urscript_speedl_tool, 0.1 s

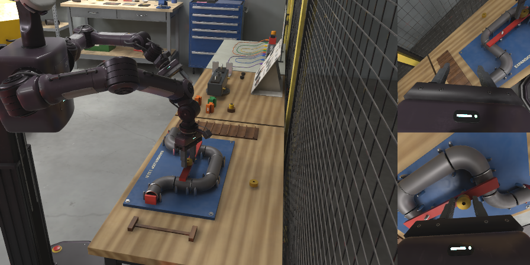R -22 738 1214, 0 100 -1, -57 -1 -82, 42. L -53 580 1593, 68 64 -35, -70 42 -58, 67. Base. Camera 818, 1 45 89, 100 -2 0

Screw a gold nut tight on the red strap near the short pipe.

speedl(in_tool([-0.003, -0.003, -0.001, 0.00, 0.02, -1.99]), a=5) # right
rq_move(157) # right
speedl(in_tool([0.000, 0.000, 0.000, 0.00, 0.00, 0.00]), a=5) # left
rq_move(100) # left
set_base([0.000, 0.000, 0.00])
